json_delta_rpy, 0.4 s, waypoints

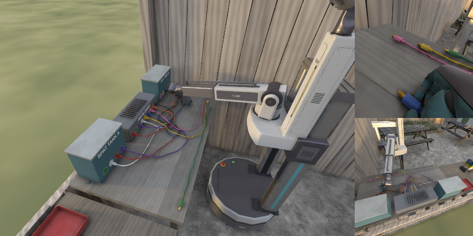R 609 -308 -4, 10 -40 -91, -99 -9 -7, 2, tips 17 32 104, 18 63 104, 6 36 86, -8 31 78, -18 32 70. Base. Camera 410 1046 902, 15 -77 -62, -98 -21 2

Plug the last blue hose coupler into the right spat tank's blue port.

{"arm": {"position": {"x": 0.6, "y": 0.0, "z": -0.9}, "rotation": {"roll": 0.0, "pitch": -0.2, "yaw": 0.0}, "grip": 0.00, "thumb": {"thumb_x": 2.5, "thumb_y": 17.6, "thumb_z": -10.8}, "index": {"index_x": 4.2, "index_y": -17.5, "index_z": -10.5}, "middle": {"middle_x": 0.0, "middle_y": -1.5, "middle_z": -3.5}, "ring": {"ring_x": 0.0, "ring_y": -1.0, "ring_z": -4.0}, "little": {"little_x": 1.0, "little_y": -0.5, "little_z": -3.0}}}
